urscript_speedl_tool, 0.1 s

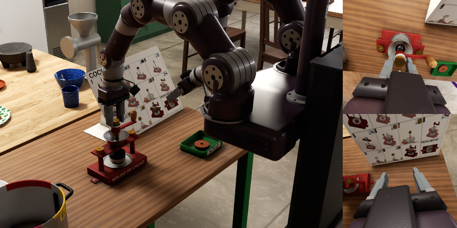R 22 739 1609, -57 70 43, 61 0 80, 70. L -186 731 1388, -1 100 0, 69 1 72, 36. Base. Camera 1786, 0 45 89, 100 0 0

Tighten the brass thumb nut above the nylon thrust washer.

speedl(in_tool([0.000, 0.000, 0.000, 0.00, 0.00, 0.00]), a=5) # right
rq_move(65) # right
speedl(in_tool([0.000, 0.000, 0.000, 0.02, -0.02, -2.24]), a=5) # left
rq_move(157) # left
set_base([0.000, 0.000, 0.00])
